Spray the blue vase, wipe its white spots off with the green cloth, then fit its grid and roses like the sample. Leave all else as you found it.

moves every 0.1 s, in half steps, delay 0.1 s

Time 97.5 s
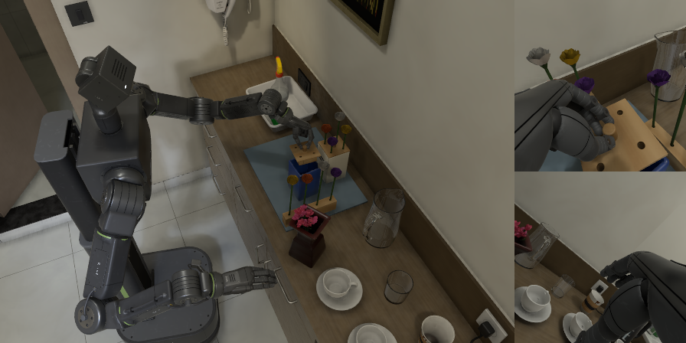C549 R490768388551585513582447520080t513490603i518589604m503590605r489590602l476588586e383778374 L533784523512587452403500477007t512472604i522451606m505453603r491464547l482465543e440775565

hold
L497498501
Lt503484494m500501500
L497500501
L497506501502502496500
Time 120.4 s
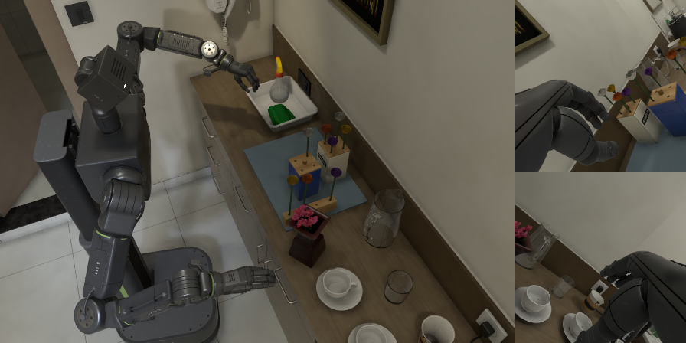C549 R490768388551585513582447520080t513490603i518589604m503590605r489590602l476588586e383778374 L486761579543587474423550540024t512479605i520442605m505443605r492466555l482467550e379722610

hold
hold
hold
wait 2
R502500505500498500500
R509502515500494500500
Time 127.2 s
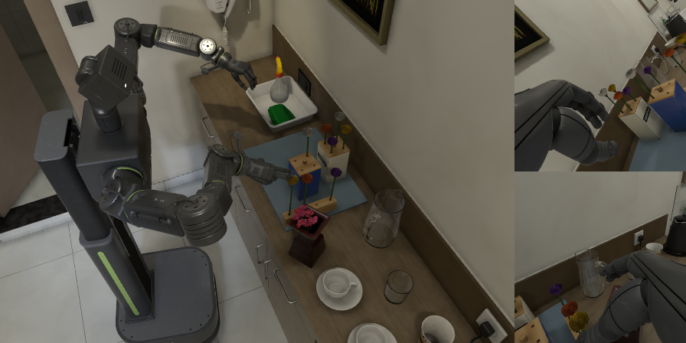C549 R506751474543567560582498443080t513490603i520588605m505589605r492533558l482532552e462698391 L484760580544587475424550542024t512479605i520442605m505443605r492466555l482467550e376719609

R522570505493510506500t500512501i500488500m500488500
R521600502493508506500t500512500i500489500m500488500
R517620501494508504500t500512500i500489500m500488500e545560548
R512628498495506502500t500512500i500488500m500488500e543568547
R507614499t500512500i500495500m500489500e535564539
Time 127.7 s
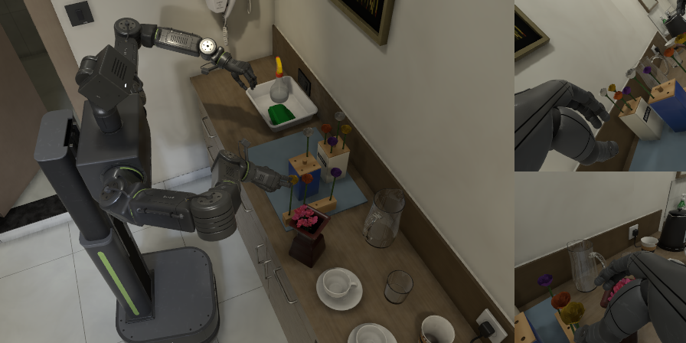C549 R510766474544571554579497439051t513506605i520569605m505572605r492534555l482532550e469704398 L484760580544587476424550542024t512479605i520442605m505443605r492466555l482467550e376719609

R503594499497504501500t500504500i500496500m500495500e528556536
R501562498t500503500m500496500
Rm500499500
Rt500510498i500494499m500494499r500500499l500501499
Rt500501500i500499500m500499500r500500501l500501500
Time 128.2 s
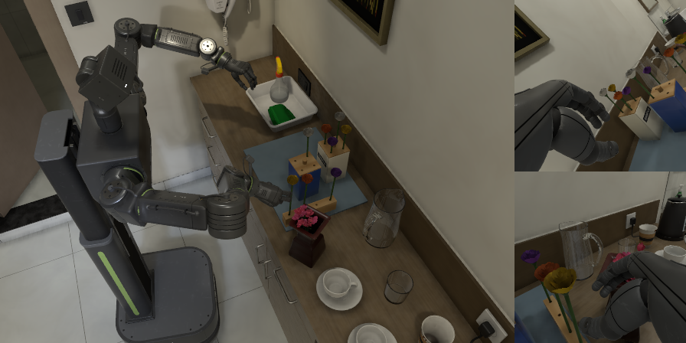C549 R511784475545573552577497437033t513516605i520561606m505562605r492534555l482532550e474714404 L484760580544587475424550542024t512479605i520442605m505443605r492466555l482467550e376719609

Rt500501500r500500501
Rr500500501l500500501
R505504504t500504500i500496500m500496500
R515512515t500502500i500498500m500499500r500500499
R524518526501500498500m500499500
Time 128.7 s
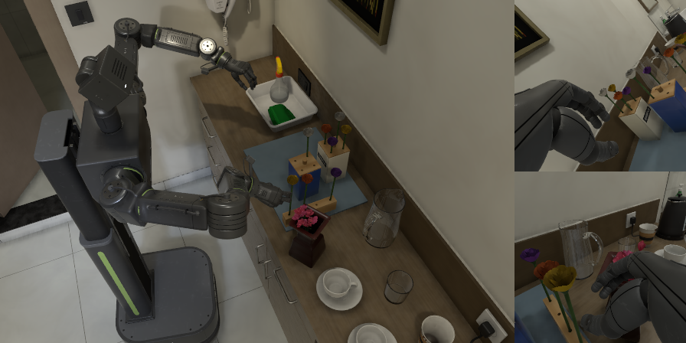C549 R512784475545573552577497437026t513520604i520558605m505558605r492534556l482533550e474714404 L484760580544587475424550542024t512479605i520442605m505443605r492466555l482467550e376719609

R528520530t500501500i500499500m500499500
R527518529t500502500i500498500r500500499l500500499
R526516526t500501500i500499500m500499500r500500501l500499500
R521512522t500502500i500498500m500499500r500500499l500500499
R511508514i500499500m500499500r500500501l501500500
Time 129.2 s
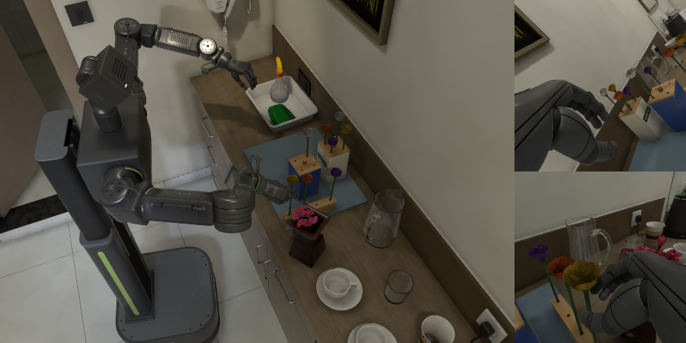C549 R517788481546572552577496437022t513522604i520556605m505557605r492534555l482533550e477717411 L484760580544587475424550542024t512479605i520442605m505443605r492466555l482467550e376719609

Rt500502500i500498500r500500499
Rt500501500i501500500m500499500r500500501
Rt500504500i500495500m500495500
Rt500505500i500495500
Ri500494500m500495500
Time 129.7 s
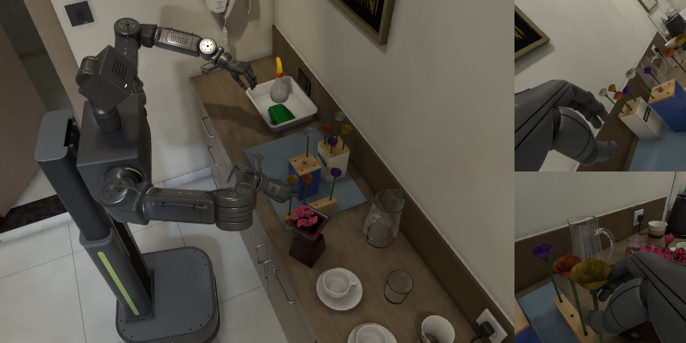C549 R518789482546572552577496437016t513525605i520553606m505554605r492534556l483533550e477719413 L484760580544587475424550542024t512479605i520442605m505443605r492466555l482467550e376719609

Rt499505500i500495500m500495500
Rt500501500i500499500m500499500
Rt500502499i500498499m500499499r500500499
Rt500501500i500499500m500499500r500501500
Rt500502500i500498500m500498500r500500499
Rr500500499l500500499
Ri500500499r500500501l500500501
Rt500505500i500495500m500495500r500500501
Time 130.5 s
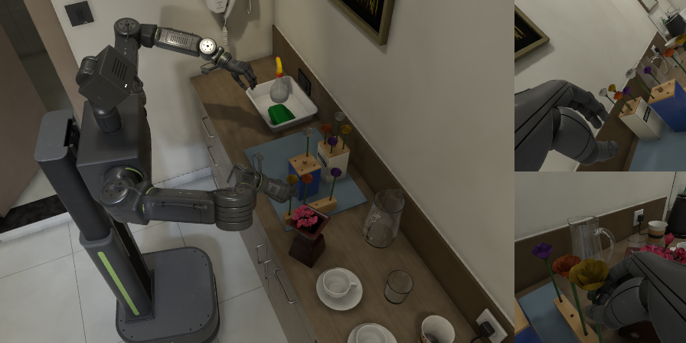C549 R518789482546572552577496437004t513531604i520547606m505548605r492534555l483533549e477719413 L484760580544587475424550542024t512479605i520442605m505443605r492466555l482467550e376719609

Rl500500501
Rt500502500m500495500
Rt500503499i499499499m500500499r500500499l500500499
Ri499499498r500500498
Ri499500499l500500498
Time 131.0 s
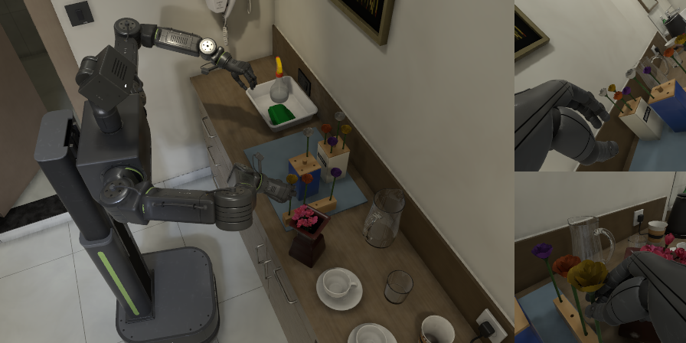C549 R518789482546572552577496437001t513530605i521544606m505545606r492534556l482533550e477719413 L484760580544587475424550542024t512479605i520442605m505443605r492466555l482467550e376719609

hold
hold
hold
R499470497
R499442497
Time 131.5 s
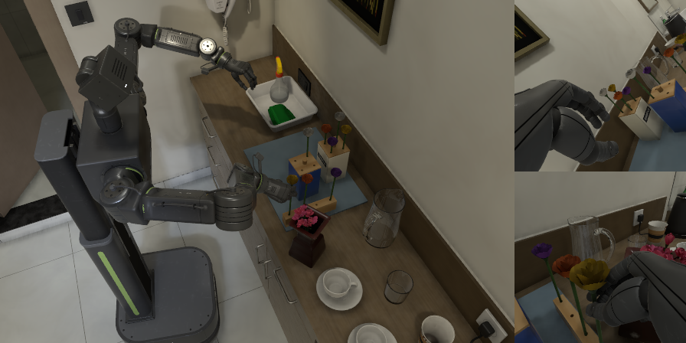C549 R518789482546572552577496437001t513532605i520545606m505547605r492534554l482533548e477719413 L484760580544587475424550542024t512479605i520442605m505443605r492466555l482467550e376719609

R499416497
R496408498e483440479
R496410498e481442483
R498418499e482448486
R498444499e488466488
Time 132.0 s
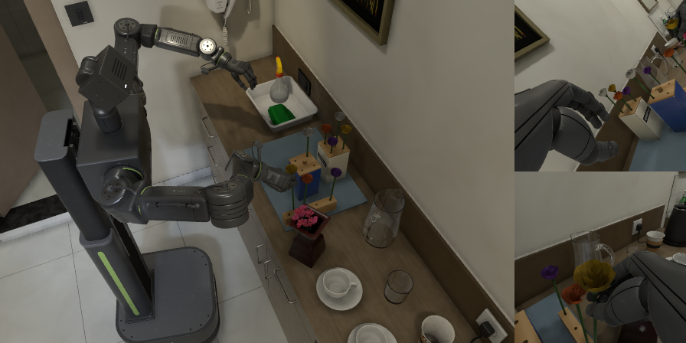C549 R518773482546572552577496437001t513532605i520545606m505547605r492534554l482533548e475709409 L484760580544587475424550542024t512479605i520442605m505443605r492466555l482467550e376719609

Rm500498499r500501499e493482495
hold
R499496497
hold
hold
R499474513500490500500
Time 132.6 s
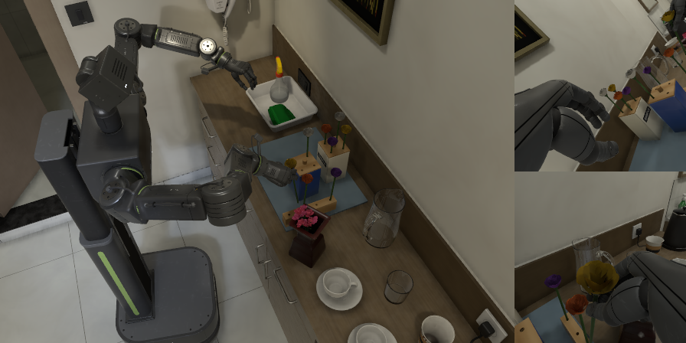C549 R518768482546572552577496437001t513532605i520545606m505546605r492534553l482533548e473705408 L484760580544587475424550542024t512479605i520442605m505443605r492466555l482467550e376719609

R501448527497478501500
R509422545494468504500
R515410555493462506500
R527406564493458506500e482452512
R539410567494456504500e487458520
